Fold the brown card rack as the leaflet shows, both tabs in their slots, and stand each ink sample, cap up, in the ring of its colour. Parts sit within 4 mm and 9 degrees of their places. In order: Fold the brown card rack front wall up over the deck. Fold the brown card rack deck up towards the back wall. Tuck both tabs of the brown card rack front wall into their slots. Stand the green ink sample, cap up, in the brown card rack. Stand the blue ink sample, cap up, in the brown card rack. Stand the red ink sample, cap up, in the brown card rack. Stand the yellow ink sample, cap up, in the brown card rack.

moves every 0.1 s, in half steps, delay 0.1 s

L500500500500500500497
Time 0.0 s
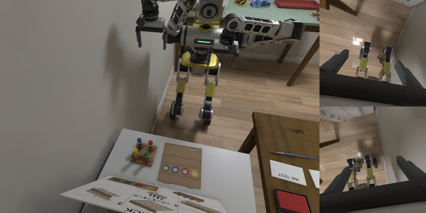C546 R489596441500600500403500523110e535555495 L577625443500600500403500522110e648582443

R500492487493500501500 L495504493500490500500
R501478464482498504500 L484512483500474500492
R503464445472498505500 L474520472500462500500
R506454435468498505500 L469524465500454500487
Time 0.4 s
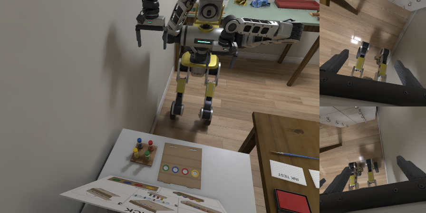C546 R489593436498600491402500522110e535555495 L574627440500600500400500509110e646582442

R509448432465498506500 L467524464500448500500
R510444435463498505500 L468524462500448500495e469494495
R509448446467498503500 L468524462500448500500
R507458461476498503500 L467524464499448502496
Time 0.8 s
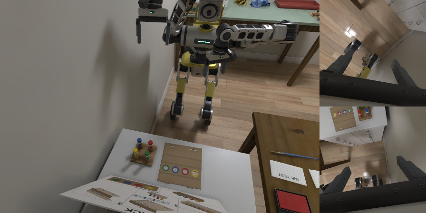C546 R491581421495594465402502520110e534555495 L567632432500600500404500471092e639582440

R504476475486498501500 L467526464499448502500
R503490490 L468526462498448499495
L465524463498448499500
L465524463500448500495
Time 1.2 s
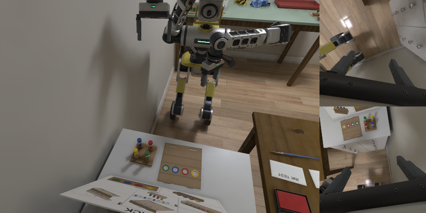C546 R492577417495590457402503519110e533555495 L560638424501600500424500435083e631583438

L468524462500448500500
L468524462499448502495e461504497
L467526464499448502500e458504498
L467524464500448500500
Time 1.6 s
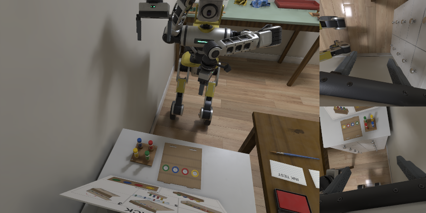C546 R492577417495590457402503519110e533555495 L552643415500600500456501410073e622584437

L471522469498456499500
L479516475497466501500
R500500500 L488510484499480502500
L494504494500492500497
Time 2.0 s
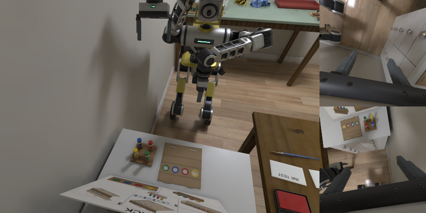C546 R492577417495590457402503519110e533555495 L547647409500600500485500401073e614587436

L498500499500500500497
R500500500
hold
hold
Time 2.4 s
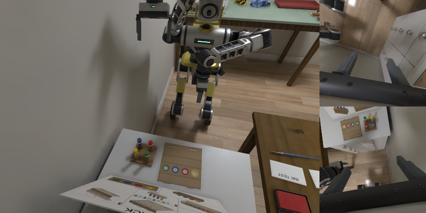C546 R492577417495590457402503519110e533555495 L546648409500600500486500401070e613587436

hold
B503500500
B510500499
B520500498
B531500497
B540500497
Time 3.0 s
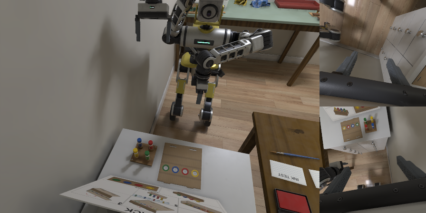C546 R491577413494590457402503519110e532555491 L545647405500600500486500401070e612587432

B548500496
B554500495
B559500495
B563499495
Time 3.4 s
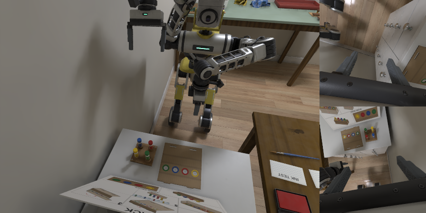C546 R485577394494590457402503520110e527555472 L539648385500600500485500401070e606587412

B566499494
B566500494
B565500494
B563500494
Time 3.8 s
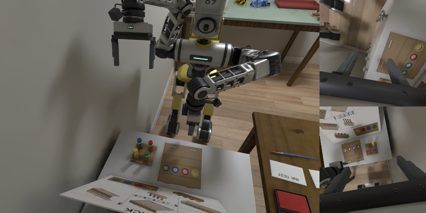C546 R475577367493590457403503522110e519555444 L529648357500600500483500401070e597587383

B559499495
B553499495
B546500496
B538500497
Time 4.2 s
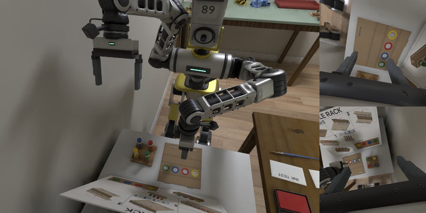C546 R466577343493590457403503524110e511555420 L520648332500600500481500402070e588587357

B529500498
B520500498
B510500499
hold
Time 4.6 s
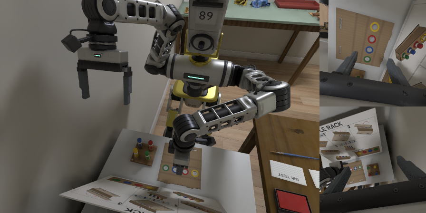C546 R462577331492590457403503524110e507555407 L515648319500600500481500402070e583587343

hold
L500524496500500500495 B500500500
L500554487503500499487
L502574483
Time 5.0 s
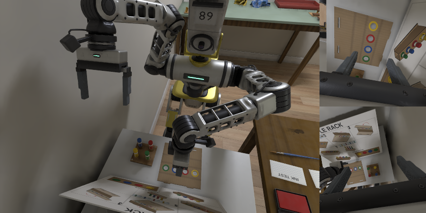C546 R462577330492590457403503524110e507555406 L515649319500600500481500402065e583588342

L502576483503500499495
L500564487
L499548488
L501524494500500500500
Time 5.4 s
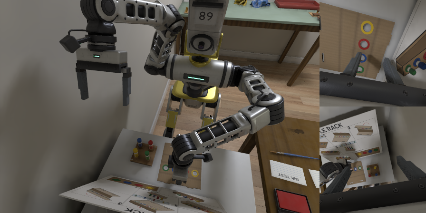C546 R462577330492590457403503524110e507555406 L515665315501600503481503402052e581597339

L501506498
L500500500
hold
L500502500
L500514500503500499500
L498526499
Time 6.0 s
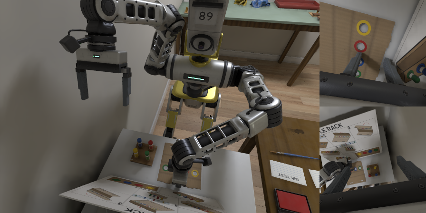C546 R462577330492590457403503524110e507555406 L516669314501600503481503402052e581599339

L500522500
L499522502500502500497
hold
L501522503500500500493
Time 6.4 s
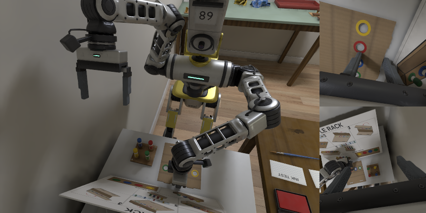C546 R462577330492590457403503524110e507555406 L516670314501600504480504402051e580601338

hold
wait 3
L500522504500502500506
hold
hold
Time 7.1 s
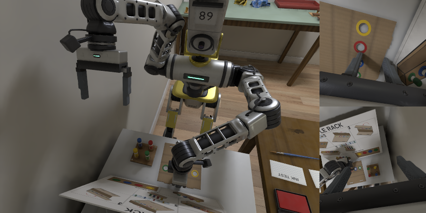C546 R462577330492590457403503524110e507555406 L516670314500600504481504402048e580601338

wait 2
L500522504498502499500
L500522504496502500500
L502520505491502500500
L502520505488502501500
L502520505487502502500
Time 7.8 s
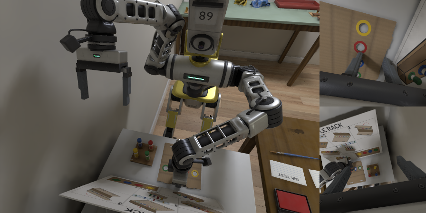C546 R462577330492590457403503524110e507555406 L516670314500600500480500402048e581600338

L501520507488502501500
L501520507488502501500
L502520505488500501500
L502520505487500502500e503486504
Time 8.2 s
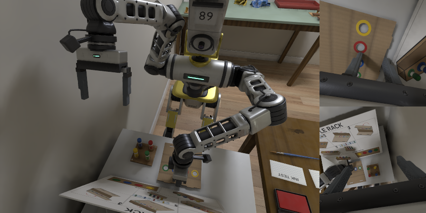C546 R462577330492590457403503524110e507555406 L516669314498600492480492402048e583597339

L502518505490500501500
L501510503
L500500500503500499510
L500498504508500498504
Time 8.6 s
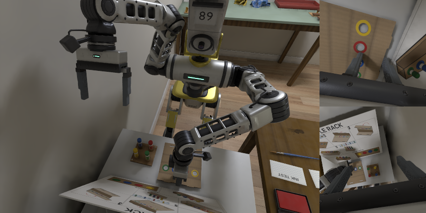C546 R462577330492590457403503524110e507555406 L516669314497599488480488403049e584594340

L501500510511500497511
L502512508515500497500
L502526505520500497500
L501524503515500497500
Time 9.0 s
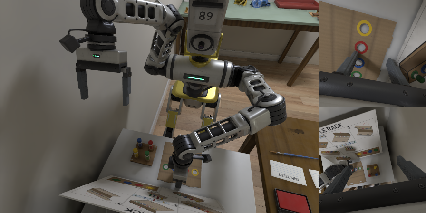C546 R462577330492590457403503524110e507555406 L516669316500600499480499402069e583597339

L500524504505500498497
hold
L500522504500500500492
L500522504
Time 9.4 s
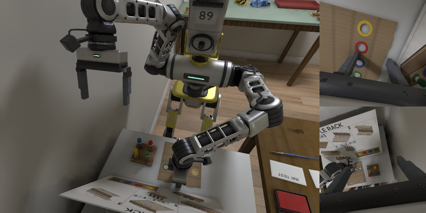C546 R462577330492590457403503524110e507555406 L516670316500600504480504402062e581599339

L501522503498500499500
hold
hold
L500522500498500499496
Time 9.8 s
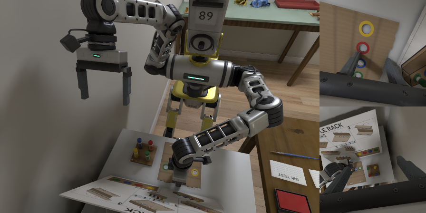C546 R462577330492590457403503524110e507555406 L516670316501600504480504402060e581599339

hold
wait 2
L500522500500500500506
hold
hold
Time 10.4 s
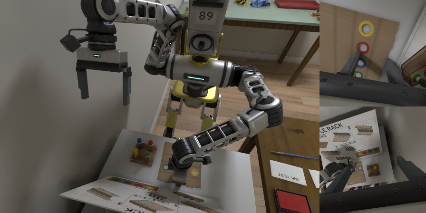C546 R462577330492590457403503524110e507555406 L516670316501600504480504402059e581599339

hold
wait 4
L500520500493500501505
L499518497487500502500
L499516497486500501500
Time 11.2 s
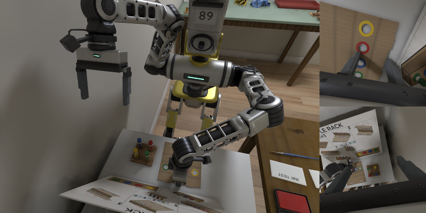C546 R462577330492590457403503524110e507555406 L516670316500600502480502402059e582599339

L499516497486500501500
L499516497485500503500
L499516497485500503500
L499516497482500504500
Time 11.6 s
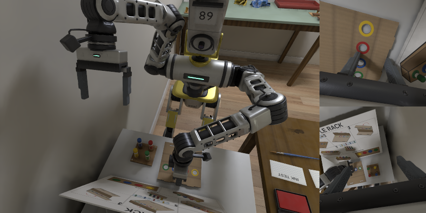C546 R462577330492590457403503524110e507555406 L516669316499600494480494402059e583596339

L499514497480500503505
L499514497478500504500
L499514497478500504500
L501514498479500505495
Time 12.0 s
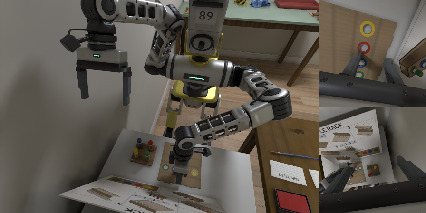C546 R462577330492590457403503524110e507555406 L516668317496598482480482404054e585592340

L501516498485500503500
L499502497505500498495
hold
L497504496502500501495
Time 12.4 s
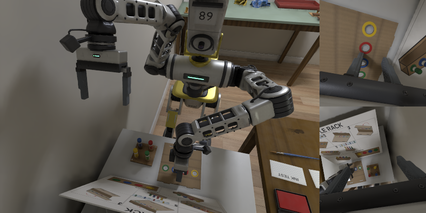C546 R461577330492590457403503524110e507555406 L516668317496598480481480404044e585590341

L500502500497500501500
hold
hold
L499510490508500498500
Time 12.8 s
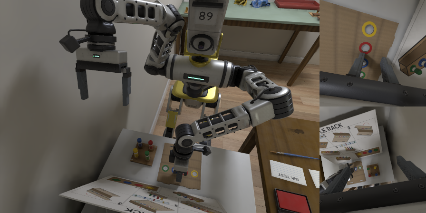C546 R461577330492590457403503524110e507555406 L516668317496598480481479404039e585591341

L498516483518500496518
L499518486521500495500
L502516496521500495500
L502496501511500497500
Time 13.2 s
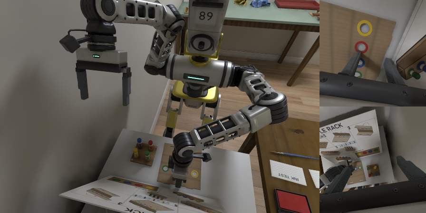C546 R462577330492590457403503524110e507555406 L515669314498600493480493402056e583595339

L500476500
L498474499500500500500
L500488500500500500500
hold
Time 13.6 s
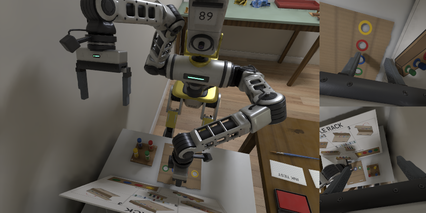C546 R462577330492590457403503524110e507555406 L515665314499600496480496402057e582596339

hold
L501526503507500499512
L502548505513500498500
L500540504510500499500
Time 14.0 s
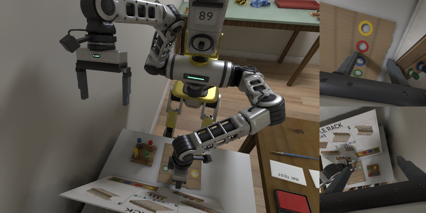C546 R462577330492590457403503524110e507555406 L516669315500600500480500402069e582597339

L500524504504500497496
L502524505
L501522503498500499495
hold
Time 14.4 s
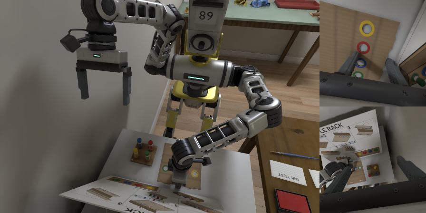C546 R462577330492590457403503524110e507555406 L516670315501600503480504402063e581600338

hold
hold
L502520501495500502495
L500518500490500501500
L500518500487500502500
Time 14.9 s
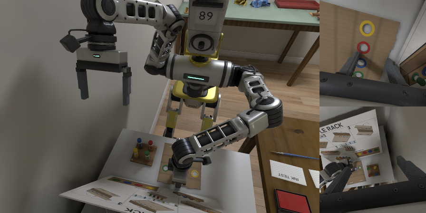C546 R462577330492590457403503524110e507555406 L516670315500600502481502402060e581599338

L499518502487500502495
L499518502486500501500
L501516503483500502500
L501516503480500503500
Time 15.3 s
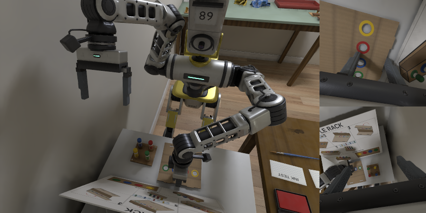C546 R462577330492590457403503524110e507555406 L516669315499600494481494402059e583597339

L501516503480500503505
L501516503482500504500
L500516504482500504500
L502518505480500503500e498480508
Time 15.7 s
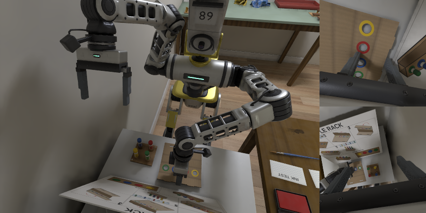C546 R462577330492590457403503524110e507555406 L516668316496598482481481404059e585593340

L502518505483500502505e495480509
L502518505485502503505
L500516504487502502505
L499516502493500501505
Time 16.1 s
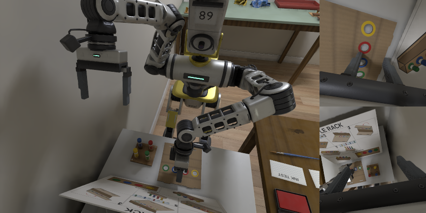C546 R462577330492590457403503524110e507555406 L516667317494595471481470406047e585588342

L499518497496500500505
L499518497497500501505
L500516496
hold
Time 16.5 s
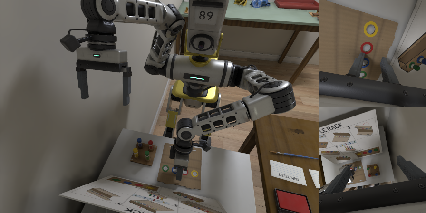C546 R462577330492590457403503524110e507555406 L516668318494595469481469407039e585587342

L499502497500500500500
hold
hold
L500504500
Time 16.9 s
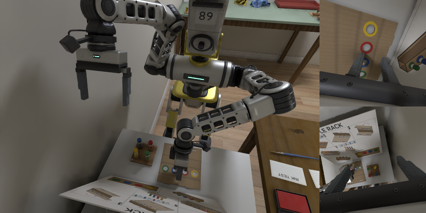C546 R462577330492590457403503524110e507555406 L516667317494595470481469407040e585587342

hold
L499504497503500499497
L499512488514500496500
L498520478526500494525
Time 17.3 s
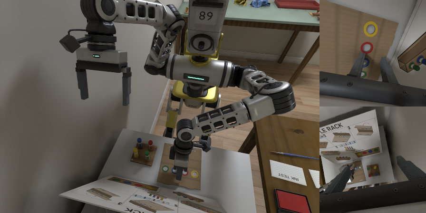C546 R462577330492590457403503524110e507555406 L516668317494596472481472406037e585587342

L499524481533500493500
L500524496536500492509
L502502501521500495500
L500480500
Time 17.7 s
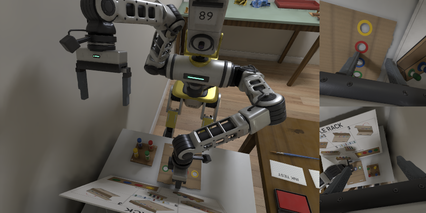C546 R461577330492590457403503524110e507554406 L515669314500600497480497402062e582596339

L500474500
hold
hold
hold
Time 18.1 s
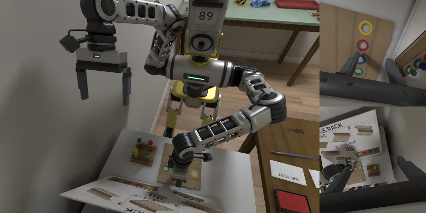C546 R462577330492590457403503524110e507555406 L515666314499600496480496402062e582595339

L501524503507500499507
L500546504513500498500
L500538504511500497500
L500524504504500497495
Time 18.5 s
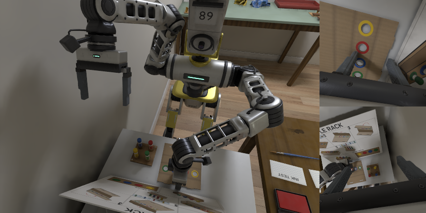C546 R462577330492590457403503524110e507554406 L516670315500600502480502402069e581599339

L500522504500500500500
L500522504497500501494
hold
L501522503498500499500
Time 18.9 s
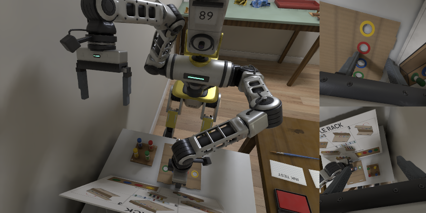C546 R462577330492590457403503524110e507554406 L516670315500600503480503402063e581599338

hold
hold
L501520503495500502505
L501518503490500501500
L499518502488500501500
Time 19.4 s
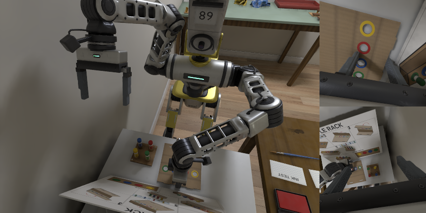C546 R462577330492590457403503524110e507555406 L516670315500600502480501402063e581599338

L501518503488500501500
L501516503487500502500
L501516503485500503500
L501516503483500502500
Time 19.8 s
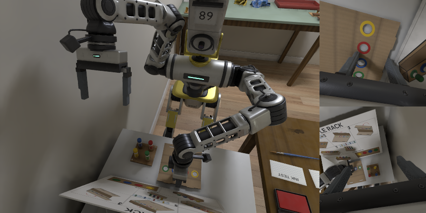C546 R462577330492590457403503524110e507555406 L516669315499600494480494402063e583597339

L500516504483500502505
L502516505482500504500e502476508
L502516505482500504500e500476509
L501516507483500502500e499486506
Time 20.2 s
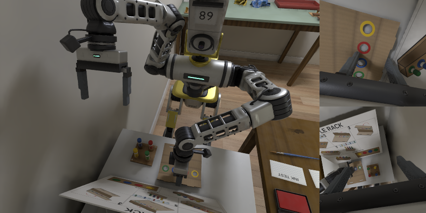C546 R462577330492590457403503524110e507554406 L516668316496598482481482404062e584592340

L501518507486500501500
L502518508486500501505
L501520510486500501500
L501520510487500502505
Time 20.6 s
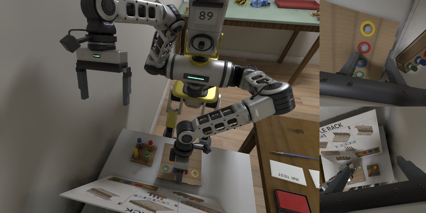C546 R462577330492590457403503524110e507555406 L516667316494596471481471406061e585588342

L501520510490500501505
L501520510490500501505
L501520510490500501505
L502520508490500501505
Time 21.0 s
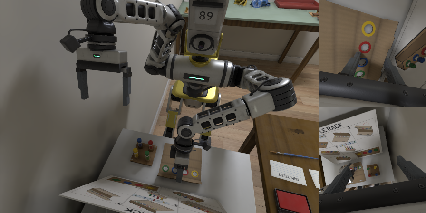C546 R462577330492590457403503524110e507555406 L516666317492593463482462409056e585585343

L502520508493500501505
L501522507495500502505
L501522507496500500505
L501522507496500500505
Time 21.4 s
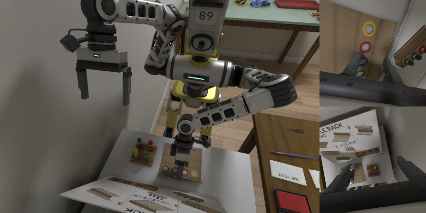C546 R462577330492590457403503524110e507555406 L516666317491590456483456412052e585583345

L502524508496500500505
L501524507498500499505
L502524505503500499505
L502524505503502499505
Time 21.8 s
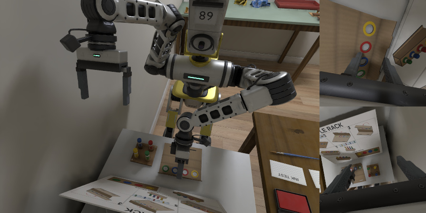C546 R462577330492590457403503524110e507555406 L516665318491587452483451414049e584582345

L502526505503502499505
L501526507505502498505
L501526507506500497505
hold
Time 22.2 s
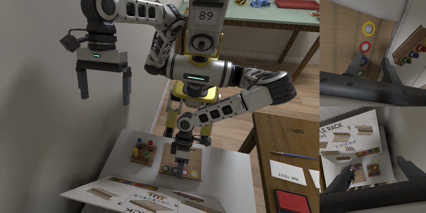C546 R462577330492590457403503524110e507555406 L516665317490587451483450415046e584581346

L501526510507502499505
L501526510507502499500
hold
hold
